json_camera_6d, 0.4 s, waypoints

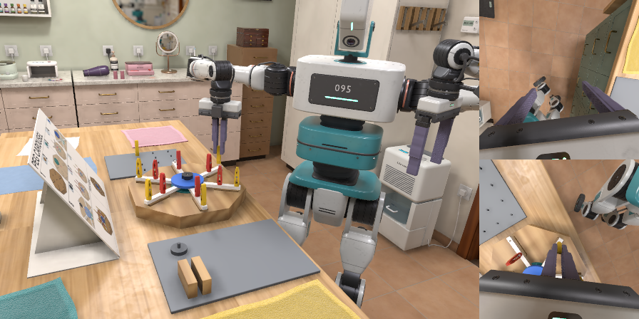R -68 -32 1233, -5 92 38, 97 13 -19, 11. L 452 10 906, -5 92 38, -76 21 -61, 115. Base. Camera 1442, 5 -92 -38
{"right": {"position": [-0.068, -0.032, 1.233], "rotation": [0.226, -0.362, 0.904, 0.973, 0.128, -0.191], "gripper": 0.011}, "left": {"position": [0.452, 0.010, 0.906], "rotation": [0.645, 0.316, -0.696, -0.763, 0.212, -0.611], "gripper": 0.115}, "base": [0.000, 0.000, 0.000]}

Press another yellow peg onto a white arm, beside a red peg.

{"right": {"position": [-0.069, -0.021, 1.238], "rotation": [0.313, -0.348, 0.884, 0.949, 0.161, -0.273], "gripper": 0.000}, "left": {"position": [0.452, 0.010, 0.906], "rotation": [0.645, 0.316, -0.696, -0.763, 0.212, -0.611], "gripper": 0.115}, "base": [0.000, 0.000, 0.000]}
